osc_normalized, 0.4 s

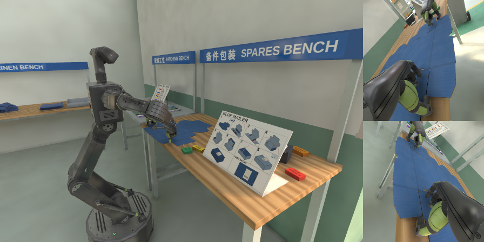R 396 -179 3, 9 16 -98, 46 87 18, 32, tips 15 14 108, 16 79 109, 6 43 74, -10 40 66, -22 39 60. L 397 178 3, 9 -14 -99, -47 87 -16, 33, tips 15 -14 108, 16 -79 109, 6 -43 74, -10 -40 66, -21 -39 60. Base. Camera -119 -1263 543, 47 83 -31, 86 -50 -3

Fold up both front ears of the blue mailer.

[0.003, -0.016, 0.086, -0.275, 0.144, 0.015, 0.62, 0.009, -0.001, 0.001, 0.000, 0.000, 0.000, 0.000, 0.000, 0.000, 0.000, 0.000, 0.000, 0.000, 0.000, 0.000, -0.029, -0.008, 0.077, 0.258, 0.151, 0.022, 0.62, 0.002, -0.007, -0.001, 0.000, 0.000, 0.000, 0.000, 0.000, 0.000, 0.000, 0.000, 0.000, 0.000, 0.000, 0.000, 0.000, 0.000, 0.000]
